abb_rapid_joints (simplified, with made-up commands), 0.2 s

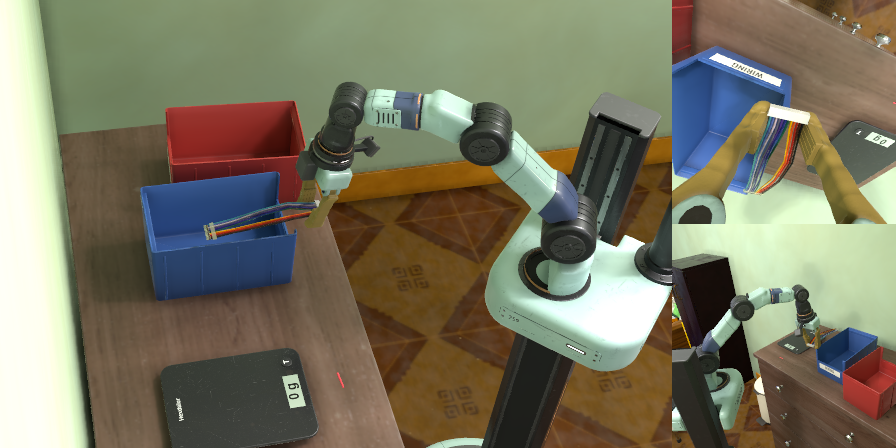R joints 70 37 59 2 73 148, 207 -373 1114, 10 -16 -98, 62 78 -6, 25. Torso joints 810. Camera 1314 228 2385, -62 -31 -72, -51 85 7
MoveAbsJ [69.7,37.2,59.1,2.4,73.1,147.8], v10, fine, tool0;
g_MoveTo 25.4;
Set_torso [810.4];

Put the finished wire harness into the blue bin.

MoveAbsJ [71.7,46.8,43.8,0.9,74.0,155.1], v400, fine, tool0;
g_MoveTo 0.1;
